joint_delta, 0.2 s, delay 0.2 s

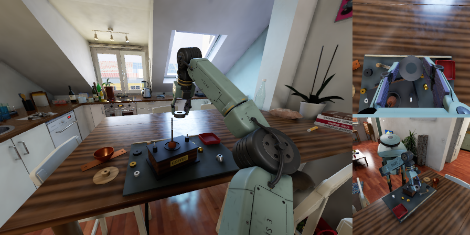R joints 28 120 -60 65 -81 103 18, 804 130 194, 37 20 -91, 48 -88 0, 56. Torso joints 600. Base. Head 13 19. Camera 247 21 352, 92 21 -32, 22 -97 0

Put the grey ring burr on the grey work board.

R564397486681466435574491 B500500500
